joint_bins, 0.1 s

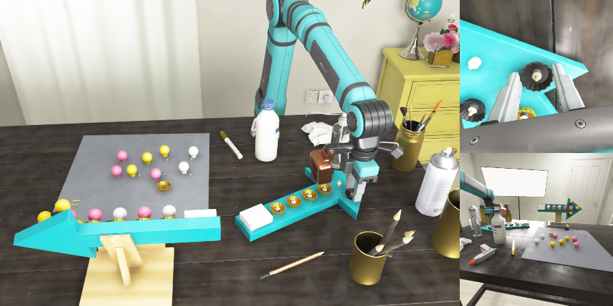R joints -35 7 96 0 77 94, 611 377 43, 0 0 -100, 86 51 0, 38. Camera 1551 369 834, -75 -27 -60, -33 94 0

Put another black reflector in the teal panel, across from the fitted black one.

128 128 128 128 129 128 112
